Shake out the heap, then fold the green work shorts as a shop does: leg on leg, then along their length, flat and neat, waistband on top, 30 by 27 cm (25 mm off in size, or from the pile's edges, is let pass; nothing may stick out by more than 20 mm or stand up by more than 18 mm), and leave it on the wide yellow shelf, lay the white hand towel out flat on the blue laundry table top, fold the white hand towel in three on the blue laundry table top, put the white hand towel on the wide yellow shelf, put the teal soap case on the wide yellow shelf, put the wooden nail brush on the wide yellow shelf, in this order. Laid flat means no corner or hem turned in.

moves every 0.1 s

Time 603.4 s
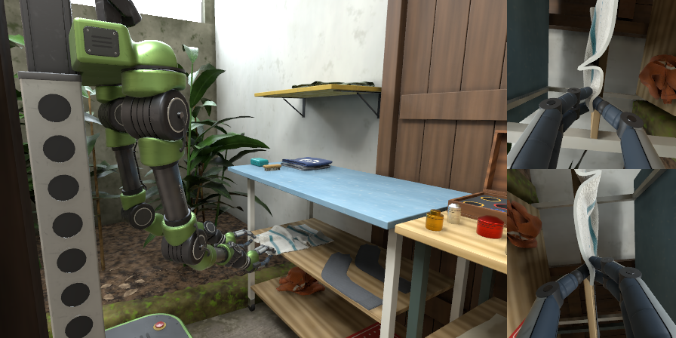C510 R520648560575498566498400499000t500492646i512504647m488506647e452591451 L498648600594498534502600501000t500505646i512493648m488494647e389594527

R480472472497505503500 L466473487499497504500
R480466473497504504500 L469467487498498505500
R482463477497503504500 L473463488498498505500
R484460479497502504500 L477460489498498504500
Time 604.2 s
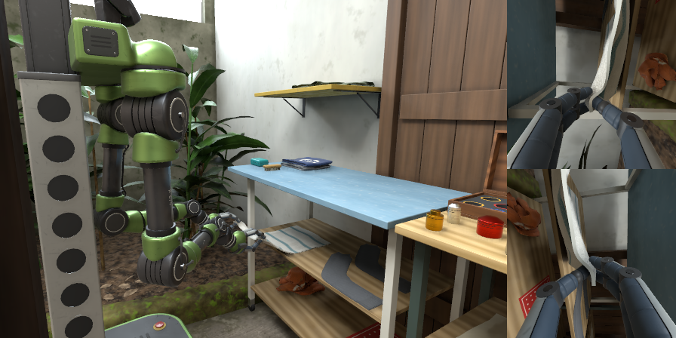C510 R508624545579510560508400506000t500492646i512504647m488506647e444594429 L480624593592510538491600496000t500504646i512493648m488494647e371592510

R495484494500501501500 L494483496
hold
hold
hold
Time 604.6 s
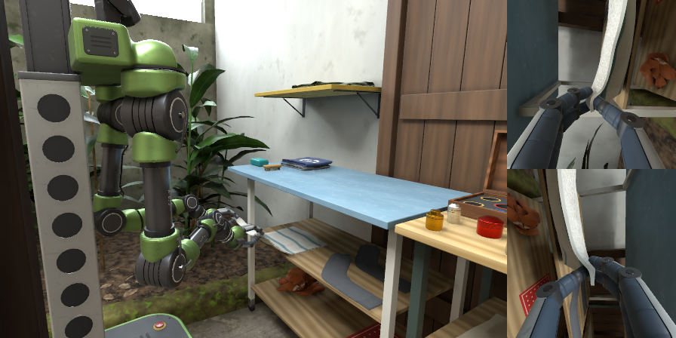C510 R507620543579511560509401506000t500492646i512504647m488506647e444594427 L478620592592510539491599496000t500504646i512493648m488494647e370592508

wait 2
R499499499
R499498499 L500498500
R499496499e500497500 L500496500e500497500
R500492500e500493500 L499492499e500493500
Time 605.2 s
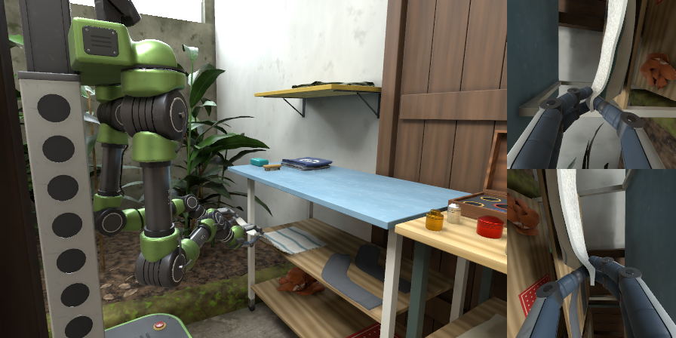C510 R507619543579511560509401506000t500492646i512504647m488506647e444594427 L479619592592510539491599496000t500504646i512493648m488494647e370592508

R500488500e500489500 L499488499e500489500
R500485500e500485500 L499485499e500485500
R499481499e500481500 L500481500e500481500
R499477499e500477500 L500477500e500477500
